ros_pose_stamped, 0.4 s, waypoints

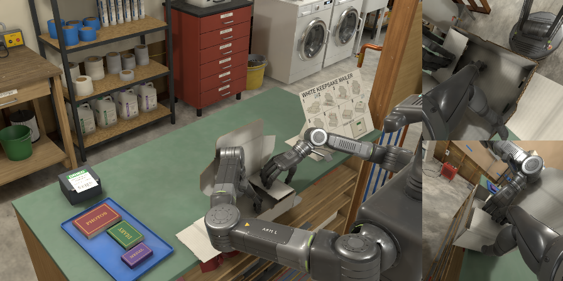R 474 -98 936, 11 30 -95, 21 93 31, 72, tips 15 4 124, 21 91 125, 4 93 125, -12 91 122, -28 100 104. L 510 75 894, 20 35 -92, 43 81 40, 96, tips 15 37 105, 21 -130 107, 4 -130 108, -13 -131 104, -31 -125 83. Base. Camera -196 867 1869, 61 -58 -54, -68 -73 1
right_pose: {position: {x: 0.4738, y: -0.0979, z: 0.9365}, orientation: {x: 0.112, y: 0.981, z: 0.155, w: 0.037}}
right_gripper: {position: 0.0725}
right_thumb: {thumb_x: 0.0152, thumb_y: 0.0045, thumb_z: 0.1240}
right_index: {index_x: 0.0206, index_y: 0.0914, index_z: 0.1252}
right_middle: {middle_x: 0.0035, middle_y: 0.0925, middle_z: 0.1250}
right_ring: {ring_x: -0.0124, ring_y: 0.0912, ring_z: 0.1217}
right_little: {little_x: -0.0277, little_y: 0.0998, little_z: 0.1044}
left_pose: {position: {x: 0.5104, y: 0.0755, z: 0.8944}, orientation: {x: 0.236, y: 0.950, z: 0.196, w: 0.055}}
left_gripper: {position: 0.0960}
left_thumb: {thumb_x: 0.0146, thumb_y: 0.0369, thumb_z: 0.1053}
left_index: {index_x: 0.0208, index_y: -0.1299, index_z: 0.1067}
left_middle: {middle_x: 0.0040, middle_y: -0.1303, middle_z: 0.1083}
left_ring: {ring_x: -0.0126, ring_y: -0.1308, ring_z: 0.1043}
left_little: {little_x: -0.0307, little_y: -0.1252, little_z: 0.0832}
base: {forward: 0.0000, left: 0.0000, turn_left: 0.000}

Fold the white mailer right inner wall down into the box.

right_pose: {position: {x: 0.4814, y: -0.0918, z: 0.9278}, orientation: {x: 0.024, y: 0.996, z: 0.086, w: 0.002}}
right_gripper: {position: 0.0499}
right_thumb: {thumb_x: 0.0162, thumb_y: 0.0230, thumb_z: 0.1230}
right_index: {index_x: 0.0205, index_y: 0.0805, index_z: 0.1252}
right_middle: {middle_x: 0.0039, middle_y: 0.0865, middle_z: 0.1248}
right_ring: {ring_x: -0.0124, ring_y: 0.0861, ring_z: 0.1217}
right_little: {little_x: -0.0277, little_y: 0.1067, little_z: 0.1005}
left_pose: {position: {x: 0.5103, y: 0.0779, z: 0.8870}, orientation: {x: 0.239, y: 0.946, z: 0.211, w: 0.053}}
left_gripper: {position: 0.0958}
left_thumb: {thumb_x: 0.0144, thumb_y: 0.0360, thumb_z: 0.1061}
left_index: {index_x: 0.0206, index_y: -0.1303, index_z: 0.1074}
left_middle: {middle_x: 0.0052, middle_y: -0.1307, middle_z: 0.1098}
left_ring: {ring_x: -0.0125, ring_y: -0.1308, ring_z: 0.1043}
base: {forward: -0.0002, left: -0.0001, turn_left: 0.000}
